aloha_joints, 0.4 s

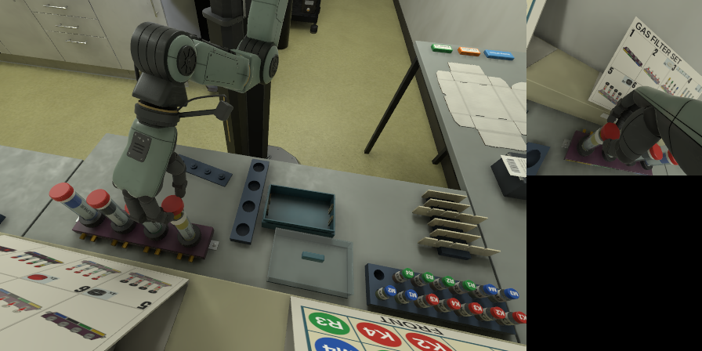R joints 72 26 99 -1 -89 1, 291 -600 205, 0 1 -100, 29 -96 -1, 31, tips 19 29 148, 32 80 150, 8 79 149, -13 51 67. Torso joints 755. Base. Camera 572 -648 622, -38 43 -82, 73 68 2
[1.259, 0.457, 1.726, -0.013, -1.551, 0.017, 0.27, 0.019, 0.029, 0.148, 0.032, 0.080, 0.150, 0.008, 0.079, 0.149, -0.013, 0.051, 0.067, 0.755, 0.000, 0.000, 0.000]

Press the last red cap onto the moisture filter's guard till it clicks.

[1.257, 0.453, 1.702, -0.013, -1.513, 0.022, 0.14, 0.025, 0.074, 0.129, 0.028, 0.057, 0.142, 0.007, 0.058, 0.140, -0.013, 0.051, 0.067, 0.755, 0.000, 0.000, 0.000]
